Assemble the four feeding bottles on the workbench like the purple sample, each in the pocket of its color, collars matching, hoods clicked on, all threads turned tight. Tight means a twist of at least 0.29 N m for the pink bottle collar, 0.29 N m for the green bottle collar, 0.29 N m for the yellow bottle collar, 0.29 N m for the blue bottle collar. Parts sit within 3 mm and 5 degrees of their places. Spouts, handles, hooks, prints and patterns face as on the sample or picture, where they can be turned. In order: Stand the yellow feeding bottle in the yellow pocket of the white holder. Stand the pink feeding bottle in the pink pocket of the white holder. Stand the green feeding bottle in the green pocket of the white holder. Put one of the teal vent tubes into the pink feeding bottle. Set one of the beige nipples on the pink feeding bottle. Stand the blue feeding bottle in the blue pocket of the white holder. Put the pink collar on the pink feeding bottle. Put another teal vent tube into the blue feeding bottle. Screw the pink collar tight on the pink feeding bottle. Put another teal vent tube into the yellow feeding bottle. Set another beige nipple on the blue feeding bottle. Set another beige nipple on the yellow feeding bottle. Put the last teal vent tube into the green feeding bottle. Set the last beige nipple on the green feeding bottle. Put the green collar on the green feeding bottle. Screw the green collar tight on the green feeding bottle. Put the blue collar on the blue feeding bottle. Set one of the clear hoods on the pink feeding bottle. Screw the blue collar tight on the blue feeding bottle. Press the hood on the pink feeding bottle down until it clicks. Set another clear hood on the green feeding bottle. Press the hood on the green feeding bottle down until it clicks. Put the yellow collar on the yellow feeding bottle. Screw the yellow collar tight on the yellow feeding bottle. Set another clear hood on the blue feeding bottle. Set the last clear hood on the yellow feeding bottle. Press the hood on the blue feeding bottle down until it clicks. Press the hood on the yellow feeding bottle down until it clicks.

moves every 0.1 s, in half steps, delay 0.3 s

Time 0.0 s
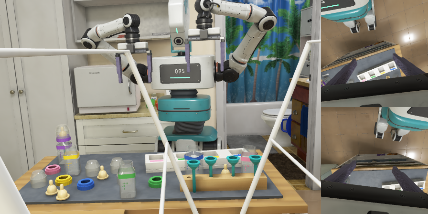C511 R470536592500600500597500477128e414483640 L546526569500600500597500477128e616474592

hold
B499500496
B497500487
B495500475
R498500502 B492500463
L498500500 B489500452
B487501442
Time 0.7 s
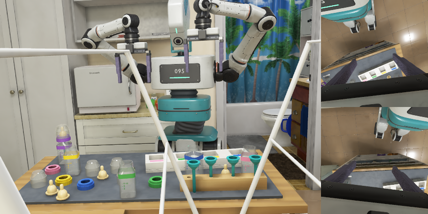C511 R468536594500600500597500474128e414483642 L544526570500600500597500474128e615474591

L498500502 B486501434
R500500502 B485501429
B484501426
B484501425
